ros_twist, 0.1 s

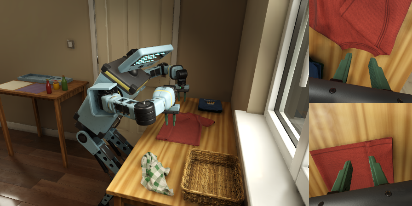R 433 -124 893, 9 0 -100, -100 -2 -9, 34. L 437 319 890, 8 0 -100, -100 1 -8, 35. Base. Camera 641 -1340 1508, -23 90 -37, 97 26 3

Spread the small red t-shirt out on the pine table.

right_twist: {linear: {x: 0.058, y: -0.003, z: -0.011}, angular: {x: -0.04, y: 0.12, z: 0.00}}
right_gripper: {position: 0.034}
left_twist: {linear: {x: 0.107, y: -0.038, z: -0.012}, angular: {x: 0.04, y: 0.08, z: 0.00}}
left_gripper: {position: 0.035}
cmd_vel: {linear: {x: 0.000, y: 0.000}, angular: {z: 0.00}}
